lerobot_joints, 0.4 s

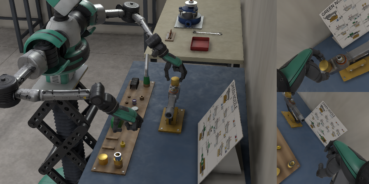R joints 94 101 -93 114 98 -53 -15, 412 -408 1045, 0 -1 -100, 90 43 0, 27, tips 16 17 107, 16 76 107, 6 44 74, -10 40 66, -21 39 60. L joints 82 49 -90 111 45 -69 75, 522 129 984, 2 -4 -100, -100 -5 -2, 47, tips 15 -16 124, 24 -78 125, 6 -78 125, -10 -41 66, -22 -40 59. Torso joints 328. Base. Camera 731 -1568 1969, -19 83 -53, 98 21 -3
{"right_j1.pos": 93.9, "right_j2.pos": 100.8, "right_j3.pos": -92.8, "right_j4.pos": 114.2, "right_j5.pos": 98.0, "right_j6.pos": -52.7, "right_j7.pos": -15.5, "right_grip.pos": 28, "right_thumb_x.pos": 16.4, "right_thumb_y.pos": 17.5, "right_thumb_z.pos": 106.8, "right_index_x.pos": 16.2, "right_index_y.pos": 75.9, "right_index_z.pos": 107.5, "right_middle_x.pos": 5.9, "right_middle_y.pos": 43.7, "right_middle_z.pos": 74.0, "right_ring_x.pos": -10.2, "right_ring_y.pos": 40.3, "right_ring_z.pos": 66.2, "right_little_x.pos": -21.3, "right_little_y.pos": 38.8, "right_little_z.pos": 59.9, "left_j1.pos": 82.3, "left_j2.pos": 48.8, "left_j3.pos": -90.4, "left_j4.pos": 110.5, "left_j5.pos": 44.9, "left_j6.pos": -68.7, "left_j7.pos": 74.6, "left_grip.pos": 49, "left_thumb_x.pos": 15.4, "left_thumb_y.pos": -15.7, "left_thumb_z.pos": 124.3, "left_index_x.pos": 24.0, "left_index_y.pos": -77.7, "left_index_z.pos": 125.2, "left_middle_x.pos": 6.3, "left_middle_y.pos": -77.8, "left_middle_z.pos": 124.7, "left_ring_x.pos": -9.9, "left_ring_y.pos": -40.7, "left_ring_z.pos": 66.0, "left_little_x.pos": -22.0, "left_little_y.pos": -39.9, "left_little_z.pos": 58.5, "t1.pos": 328.1, "forward.pos": 0.0, "left.pos": 0.0, "turn_left.pos": 0.0}

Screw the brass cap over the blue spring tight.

{"right_j1.pos": 93.9, "right_j2.pos": 100.9, "right_j3.pos": -92.8, "right_j4.pos": 114.4, "right_j5.pos": 97.9, "right_j6.pos": -52.7, "right_j7.pos": -15.2, "right_grip.pos": 29, "right_thumb_x.pos": 15.7, "right_thumb_y.pos": 17.7, "right_thumb_z.pos": 106.9, "right_index_x.pos": 16.1, "right_index_y.pos": 75.9, "right_index_z.pos": 107.4, "right_middle_x.pos": 6.0, "right_middle_y.pos": 43.7, "right_middle_z.pos": 74.1, "right_ring_x.pos": -10.2, "right_ring_y.pos": 40.5, "right_ring_z.pos": 66.3, "right_little_x.pos": -21.0, "right_little_y.pos": 38.7, "right_little_z.pos": 60.0, "left_j1.pos": 81.5, "left_j2.pos": 35.9, "left_j3.pos": -89.1, "left_j4.pos": 103.3, "left_j5.pos": 42.6, "left_j6.pos": -95.7, "left_j7.pos": 106.9, "left_grip.pos": 49, "left_thumb_x.pos": 15.3, "left_thumb_y.pos": -15.1, "left_thumb_z.pos": 124.3, "left_index_x.pos": 24.3, "left_index_y.pos": -77.8, "left_index_z.pos": 125.3, "left_middle_x.pos": 6.5, "left_middle_y.pos": -78.4, "left_middle_z.pos": 124.8, "left_ring_x.pos": -10.0, "left_ring_y.pos": -40.8, "left_ring_z.pos": 65.8, "left_little_x.pos": -21.4, "left_little_y.pos": -39.4, "left_little_z.pos": 59.1, "t1.pos": 328.3, "forward.pos": 0.0, "left.pos": -0.1, "turn_left.pos": 0.0}
